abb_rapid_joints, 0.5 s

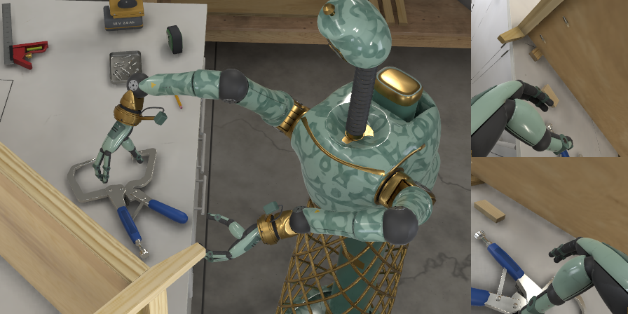R joints 140 2 -56 83 -108 64 118, 444 -351 115, 0 22 -97, 99 -14 -3, 81, tips 13 -9 104, 18 87 105, 3 87 105. L joints 131 22 55 120 -157 -36 -126, 447 -63 154, 34 -94 0, -75 -27 61, 53, tips 13 -7 105, 17 -72 105, 4 -72 105. Torso joints 647. Camera 1119 679 1450, -49 -48 -73, -72 70 2
T_ROB_R: MoveAbsJ [139.9,2.1,-56.5,83.1,-108.2,64.3,117.8], vmax, fine, tool0;
T_ROB_R: g_MoveTo 80.6;
T_ROB_R: Set_thumb [12.8,-8.5,103.9];
T_ROB_R: Set_index [17.6,86.9,105.0];
T_ROB_R: Set_middle [2.9,87.1,105.5];
T_ROB_L: MoveAbsJ [131.4,22.5,55.0,120.1,-156.7,-35.6,-126.0], vmax, fine, tool0;
T_ROB_L: g_MoveTo 52.8;
T_ROB_L: Set_thumb [13.0,-6.6,104.8];
T_ROB_L: Set_index [17.3,-72.1,105.5];
T_ROB_L: Set_middle [3.6,-71.9,105.4];
Set_torso [647.2];

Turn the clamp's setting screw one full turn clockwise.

Stop;
